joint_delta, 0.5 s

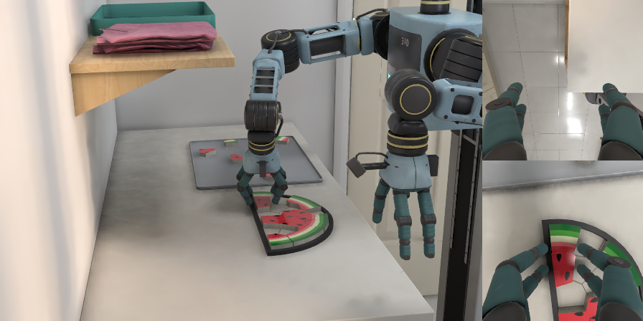R joints 83 9 -105 85 -97 91 83, 426 -39 32, -4 -30 -95, -99 10 1, 41, tips 19 -29 131, 19 29 131, -19 30 132, -19 -30 132. L joints 107 117 -100 124 -93 99 -82, 282 480 162, 0 0 -100, 0 -100 0, 112, tips 19 66 131, 19 -66 131, -19 -66 131, -19 66 131. Torso joints 633. Base. Camera 637 1389 602, -11 -94 -32, -99 12 -2

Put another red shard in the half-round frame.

R526530515538515521495482t500505500i500492499m500491499r500509498 L500500500501500500500500 B500500500
